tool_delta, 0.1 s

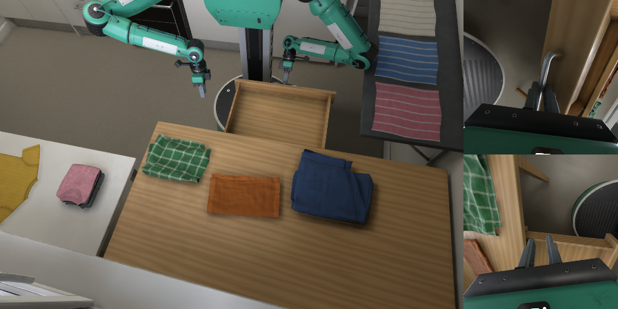R -231 1068 831, -1 97 -25, 6 25 97, 22. L 163 1279 1017, -17 69 -70, -16 -72 -67, 12. Base. Camera 1984, -9 90 43, 100 9 0

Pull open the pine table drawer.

R500500500 L500494492501500501488 B500500500
